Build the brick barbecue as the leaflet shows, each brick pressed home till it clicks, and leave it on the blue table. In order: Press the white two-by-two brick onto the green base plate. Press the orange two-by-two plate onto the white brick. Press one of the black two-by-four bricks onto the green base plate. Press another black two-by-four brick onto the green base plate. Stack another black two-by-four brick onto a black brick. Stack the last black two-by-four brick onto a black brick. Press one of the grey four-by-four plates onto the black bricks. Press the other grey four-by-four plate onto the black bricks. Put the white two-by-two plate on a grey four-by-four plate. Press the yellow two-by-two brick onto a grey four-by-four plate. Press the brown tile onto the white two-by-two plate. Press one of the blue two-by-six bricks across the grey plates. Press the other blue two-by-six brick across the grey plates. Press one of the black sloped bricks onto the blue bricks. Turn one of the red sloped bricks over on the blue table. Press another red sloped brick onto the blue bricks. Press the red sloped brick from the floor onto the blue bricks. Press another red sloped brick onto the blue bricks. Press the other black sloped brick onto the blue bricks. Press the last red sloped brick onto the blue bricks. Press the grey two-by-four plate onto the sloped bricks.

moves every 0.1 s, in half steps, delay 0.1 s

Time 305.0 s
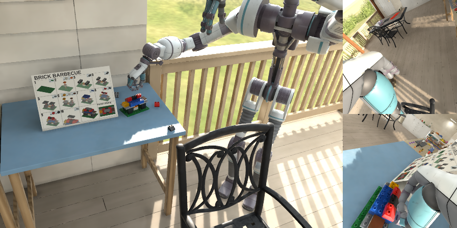C533 R457726653497600497423496436000t524551632i528569634m509554592e555680756 L541579529500600500554500584119t521514652i530370654m506370654e664556521

R501500501i500497501m500500502
Rt500501499i500498499m500500499
Rt500502499i500498499m500500496
hold
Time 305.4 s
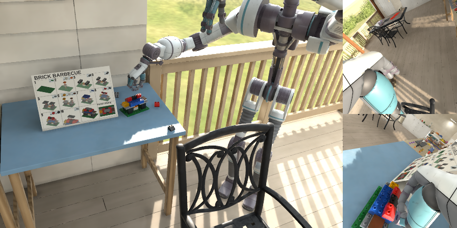C533 R457725653497600497423496436000t524551633i527568636m509554593e555680756 L541579529500600500554500584119t521514652i530370654m506370654e664556522

Rm500500496
R507502507m500500497
R521502519501500499500m500500497
R533502526503500497500
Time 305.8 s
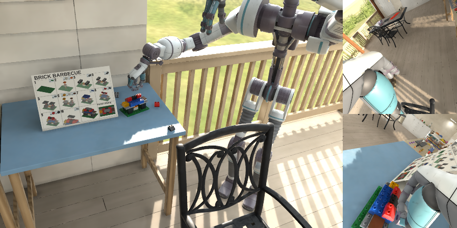C533 R458726653497600498423496436000t524551633i527568635m508554587e555680756 L541579529500600500554500584119t521514652i530370654m506370654e664556521

R536504529503502497500
R539514529504502496500
R536524529
R531532520503500497500
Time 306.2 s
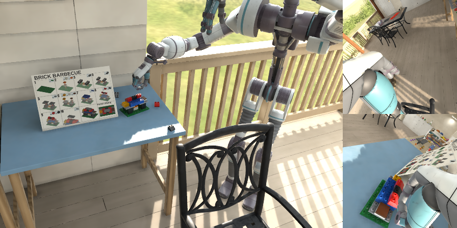C533 R465727659499600500423499437000t524551633i527568635m508554586e562680760 L541579529500600500554500584119t521514652i530370654m506370654e664556521

R520540506
R509532492
R499520487
R495510489
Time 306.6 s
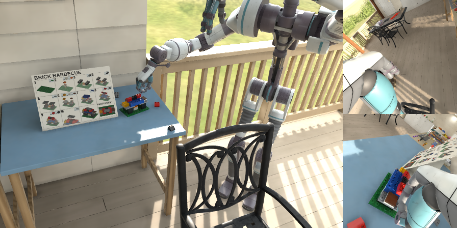C533 R469734661500600501423500437000t524551633i527568635m508554586e566682761 L541579529500600500554500584119t521514652i530370654m506370654e664556521

R490504490
R489502491
R490500493
Ri500499499
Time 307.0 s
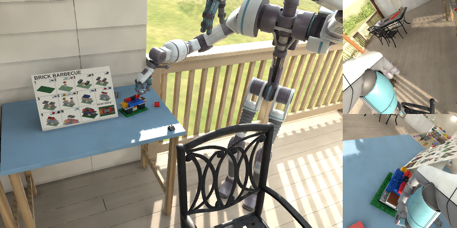C533 R468735659500600501423501437000t524551633i527567635m508554586e564683760 L541579529500600500554500584119t521514652i530370654m506370654e664556522

hold
R503498503t500501499
R508492509
R507482510
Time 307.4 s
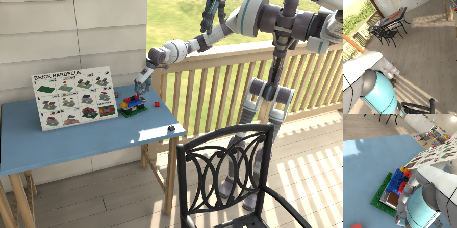C533 R467735659500600501423501437000t524551633i527568635m508554586e564683759 L541579529500600500554500584119t521514652i530370654m506370654e664556521

R500472506
R482472493
R462482478
R448492469
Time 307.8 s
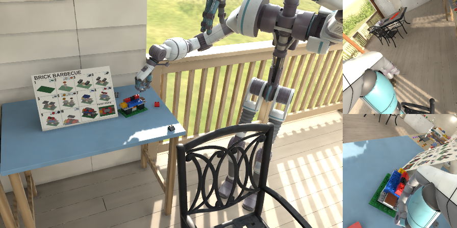C533 R467730660500600501423500437000t524551633i527568635m508554586e563681760 L541579529500600500554500584119t521514652i530370654m506370654e664556522

R448500467
R461502477
R482500487
hold
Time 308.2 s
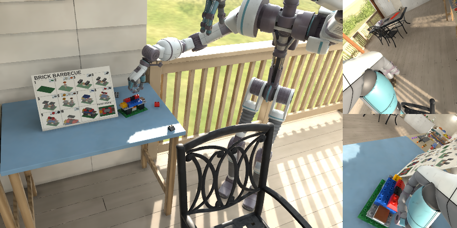C533 R457729653501600501423501436000t524551633i527568635m508554586e553680755 L541579529500600500554500584119t521514652i530370654m506370654e664556521

hold
hold
hold
R497506486497500503500
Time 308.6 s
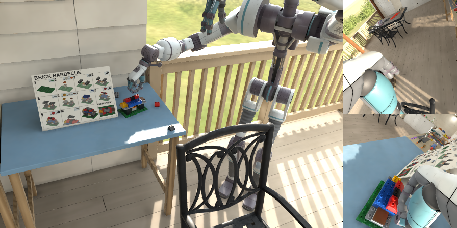C533 R457729653500600501423501437000t524551633i527568635m508554586e553680754 L541579529500600500554500584119t521514652i530370654m506370654e664556522

R496510473493500507500
R499514476
R499514490
R497516500
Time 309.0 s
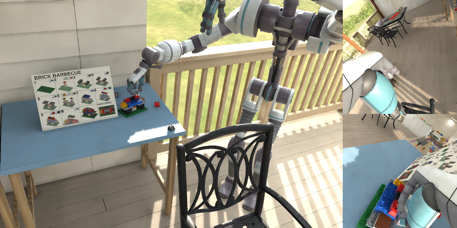C533 R457731649498600498423497437000t524551633i527568635m508554586e554683752 L541579529500600500554500584119t521514652i530370654m506370654e664556521

R499522504t501504499i501496499
R498526507t502509496i502492496m500500499
R497526506t502514493i502488494m500501497
R497526506m500500496
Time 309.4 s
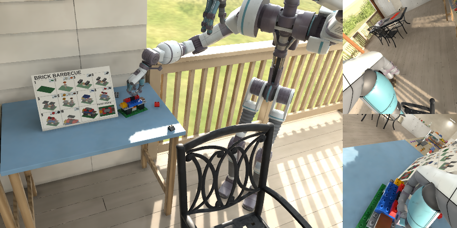C533 R456732649497600497423496437000t524552632i528567634m508554585e554683752 L542579529500600500554500584119t521514652i530370654m506370654e664556522

R499520504m500500496
R500506503m500500497
R501488501m500501497
R497468506
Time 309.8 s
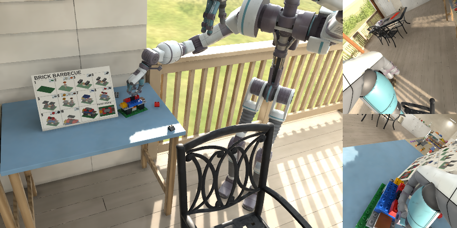C533 R456733649497600497423496437000t524552632i528566633m509555581e554683752 L542579529500600500554500584119t521514652i530370654m506370654e664556521

R493454510t503513493
R494464508
R499486504500500500500
hold
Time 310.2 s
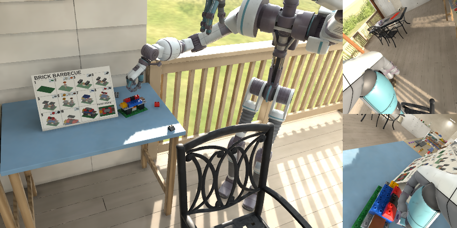C533 R455726651497600497423496437000t524552632i528566634m509556579e553680754 L541579529500600500554500584119t521514652i530370654m506370654e664556522

hold
hold
Rt502511494i502491495m500501498
R490494513497502500500t502507495i502494496m500500499
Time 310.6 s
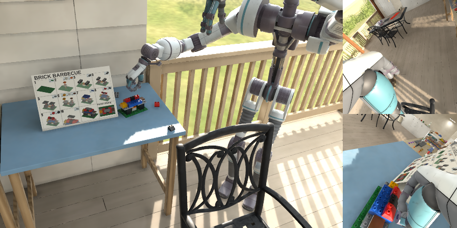C533 R455726651497600497423496437000t524552632i528566634m509556579e553680754 L541579529500600500554500584119t521514652i530370654m506370654e664556521

R471484536496506499500t501493499i499508500m500499506
R447482557496508501500t500478500i498517501m500496510
R428490567498510507500t499472502i497525502m500499509
R415506565499512504500i497520501m500501508
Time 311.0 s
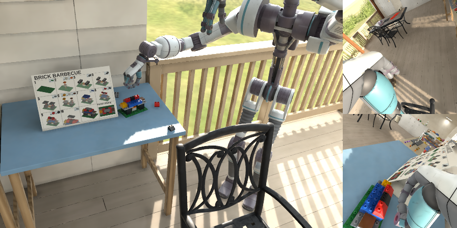C533 R449723657497600495421495439000t524544632i528574634m509554584e553679755 L541579529500600500554500584119t521514652i530370654m506370654e664556521

R410516553496512496500m500501506
R405522539495512491500
R400528529497516494500t501499500i499500500
R399536522501520499500t501500500
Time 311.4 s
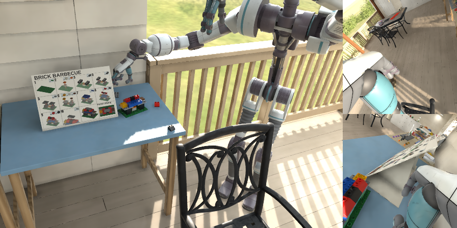C533 R431725668498600493416495446030t523523633i525594635m509554592e547677752 L541579529500600500554500584119t521514652i530370654m506370654e664556522

R398540515504524501500
R397542511506524503500t500501500i500499500
R399548508508526506500
R414550505508522506500
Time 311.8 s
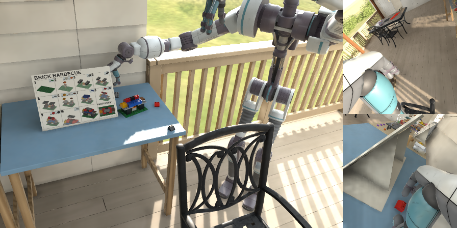C533 R411733672499600494409497459029t524524633i524593635m509554593e535676740 L541579529500600500554500584119t521514652i530370654m506370654e664556522

R436550503507516504500
R462536501504510504500
R486520500
hold
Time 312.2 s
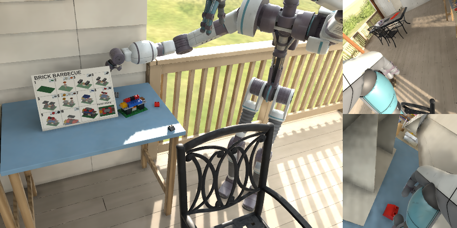C533 R397743673497600499405497470028t524524633i524592635m509554593e527676728 L541579529500600500554500584119t521514652i530370654m506370654e664556521

hold
R500498500501500501500
R499508499
R499522499
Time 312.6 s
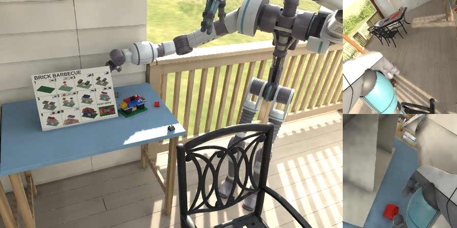C533 R397743673496600499405496471028t524524633i524592635m509554593e527677727 L541579529500600500554500584119t521514652i530370654m506370654e664556522

R500534497
R501536499501500501500
R500534500
R501528501
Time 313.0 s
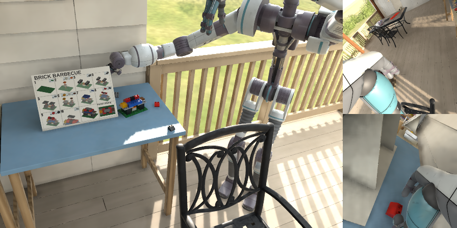C533 R396749673496600500405496471028t524524633i524592635m509554593e527678725 L541579529500600500554500584119t521514652i530370654m506370654e664556521

R500518500
hold
hold
hold
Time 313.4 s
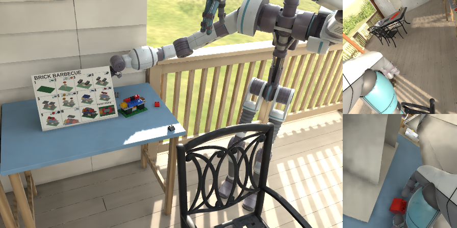C533 R397753673495600500405496471028t524524633i524592635m509554593e528680724 L541579529500600500554500584119t521514652i530370654m506370654e664556521

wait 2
Rt500501500i500498500
Rt500504500i501495500
Rt500507500i501492500
Rt500510500i501490500
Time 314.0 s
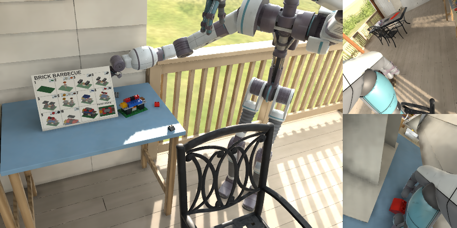C533 R397753673495600500405496471024t524527634i525589635m509554593e528680724 L541579529500600500554500584119t521514652i530370654m506370654e664556521

Rt500510500i501489500
Rt500507500i501495500
Rt500497499i500498499
Rt501502497i501493496m500500497
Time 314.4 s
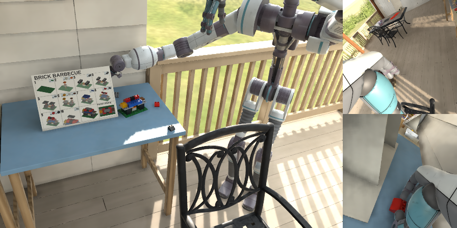C533 R397753673495600500405495471013t524534635i526582636m509554593e528680724 L541579529500600500554500584119t521514652i530370654m506370654e664556521

Rt501508495i502488494m500499496
Rt501511496i502489495m500500496
Rt501514495i503485495m500500496
R500496500m500500496
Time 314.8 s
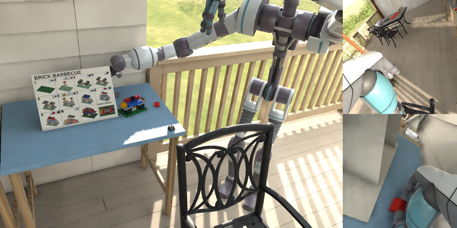C533 R397753673495600500405496471013t524533633i526580635m509554588e528680724 L541579529500600500554500584119t521514652i530370654m506370654e664556521

R500490500i502485494m500500496
R500480500m500500496
R500472500
R500466500m500500496
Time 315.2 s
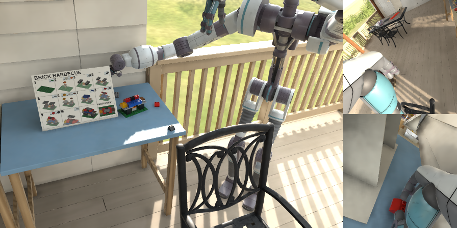C533 R397750673495600500405496471013t524533634i526579636m509554583e528679725 L541579529500600500554500584119t521514652i530370654m506370654e664556521

R500468500
R500480500
Rm500502498
hold
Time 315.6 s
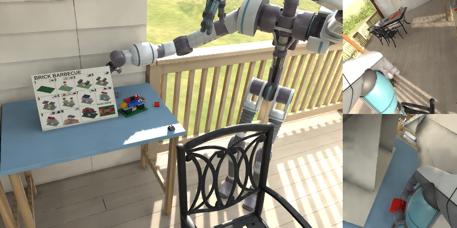C533 R397745673495600500405495471013t524533634i526579636m509554580e527678727 L541579529500600500554500584119t521514652i530370654m506370654e664556521

hold
R527480493497504500500
R557460487496508499500
R584454483493510496500
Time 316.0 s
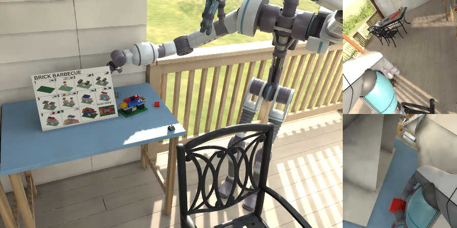C533 R400743672495600499404495472014t524533634i526579636m509556578e528678728 L541579529500600500554500584119t521514652i530370654m506370654e664556521

R595458481492510494500
R601464478493510493500
R600466474494510494500e556522541
R595468472496506496500e550518535
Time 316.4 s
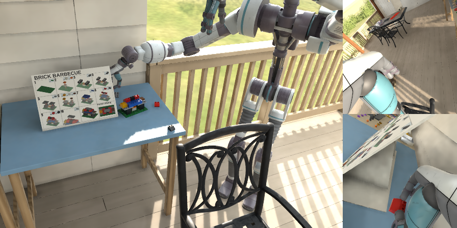C533 R419734668497600494402496480014t524533634i526579636m509556578e540682739 L541579529500600500554500584119t521514652i530370654m506370654e664556521

R592470472500498497500e545512532
R590466466504484501500e536500535
R590466461510472504500e525486540
R590472449514462509500e515478538
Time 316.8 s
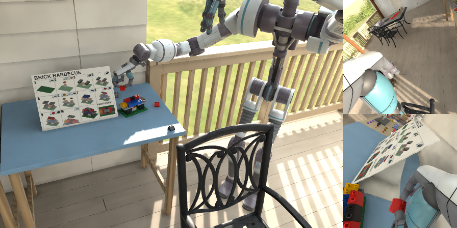C533 R437727661496600495403495475014t524533634i526579636m509556578e549685746 L541579529500600500554500584119t521514652i530370654m506370654e664556522

R587480438514456509500
R586492428510456504500
R579508429504462499500
R559532446497470491500
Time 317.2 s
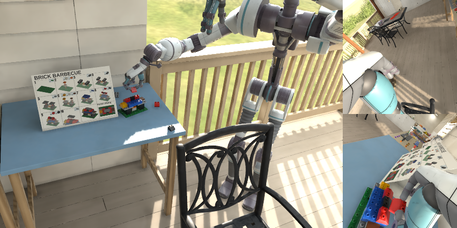C533 R455724649491600502415493448014t524533634i526579636m509556578e552681752 L541579529500600500554500584119t521514652i530370654m506370654e664556521

R535548467492478486500
R513546488492488489500
R499532501
R497524506
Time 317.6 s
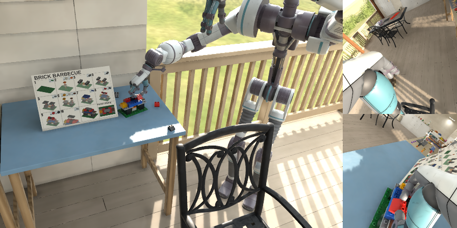C533 R461732643497600498422496438014t524533634i526579636m509556578e551680753 L541579529500600500554500584119t521514652i530370654m506370654e664556521

R499522504
R499516501
R499508501
hold
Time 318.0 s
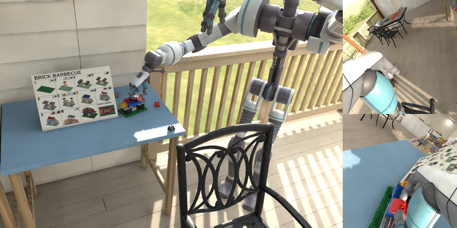C533 R461734644497600497422496438014t524533634i526579636m509556578e552681753 L541579529500600500554500584119t521514652i530370654m506370654e664556521

hold
R500504500501498499500
R500500500504496499500
R499500501
